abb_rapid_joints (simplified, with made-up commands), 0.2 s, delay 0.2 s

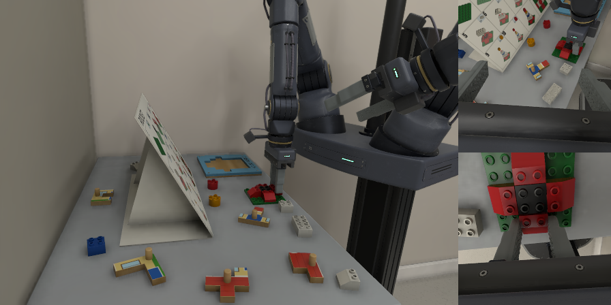R joints -34 56 -11 121 -35 15 82, 334 -49 32, 0 0 -100, -37 -93 0, 31. L joints 22 14 -4 112 44 66 36, 409 204 291, 21 -82 -53, -97 -10 -24, 110. Torso joints 574. Base. Camera 920 561 367, -54 -79 -28, -83 56 4
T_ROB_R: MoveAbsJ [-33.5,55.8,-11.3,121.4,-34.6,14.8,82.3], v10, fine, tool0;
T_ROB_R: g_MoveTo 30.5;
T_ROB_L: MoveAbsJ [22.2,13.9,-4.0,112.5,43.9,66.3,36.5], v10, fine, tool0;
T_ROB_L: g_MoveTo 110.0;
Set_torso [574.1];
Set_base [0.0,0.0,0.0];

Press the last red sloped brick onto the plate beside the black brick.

T_ROB_R: MoveAbsJ [-33.7,57.1,-11.9,121.1,-34.7,13.7,82.5], v30, fine, tool0;
T_ROB_R: g_MoveTo 0.0;
T_ROB_L: MoveAbsJ [22.2,14.0,-4.0,112.4,43.9,66.3,36.5], v10, fine, tool0;
